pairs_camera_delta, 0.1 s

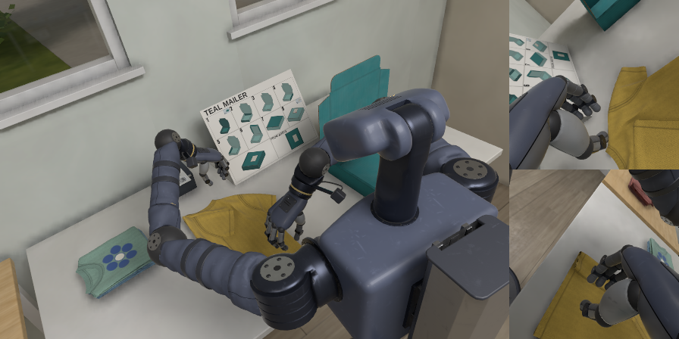R 93 185 949, 14 76 64, -82 45 -36, 27, tips 15 26 124, 21 68 125, 4 70 125, -13 70 121, -28 73 110. L -123 31 1180, 14 76 64, -82 45 -36, 32, tips 15 -25 124, 21 -70 125, 4 -72 125, -13 -73 122, -28 -75 109. Base. Camera 902, -14 -76 -63

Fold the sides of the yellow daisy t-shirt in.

R: position x=+12 y=+4 z=+13 rotation rx=-0.2 ry=-0.1 rz=-0.2 grip=+3 thumb thumb_x=+0 thumb_y=-3 thumb_z=+0 index index_x=+0 index_y=+1 index_z=+0 middle middle_x=+0 middle_y=+0 middle_z=+0 ring ring_x=+0 ring_y=+0 ring_z=+0 little little_x=+0 little_y=+0 little_z=+0 | L: position x=+39 y=-1 z=+11 rotation rx=+0.0 ry=-0.2 rz=-0.3 grip=+5 thumb thumb_x=+0 thumb_y=+4 thumb_z=+0 index index_x=+0 index_y=-2 index_z=+0 middle middle_x=+0 middle_y=+0 middle_z=+1 ring ring_x=+0 ring_y=+0 ring_z=+0 little little_x=+0 little_y=+0 little_z=+0 | base forward=+0 left=+0 turn_left=+0.0
